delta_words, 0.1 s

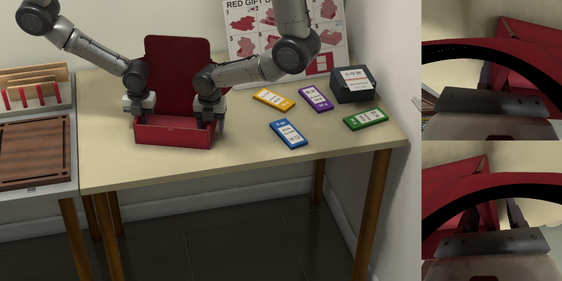R -38 1184 1482, 1 100 0, 99 -1 -16, 55. L -256 1186 1519, 0 100 0, 99 0 -16, 9. Base. Camera 1216, -2 64 77, 100 3 0

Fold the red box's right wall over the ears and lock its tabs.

R right 3 up 2 near 1 tipright 4 close 26 L right 1 down 2 close 9 B500500500
